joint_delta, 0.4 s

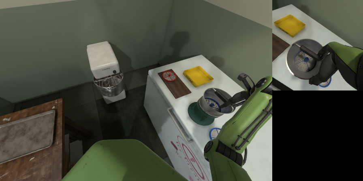R joints 39 5 95 -114 27, 587 -187 255, -21 22 -95, 86 -42 -28, 74, tips 15 3 125, 21 93 125, 4 92 125, -13 91 122. Torso joints 856. Base. Camera 108 43 735, 45 34 -83, 60 -80 0

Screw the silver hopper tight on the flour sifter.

R434441621499307498t500500500i500496500m501499500r500500500 B500500500
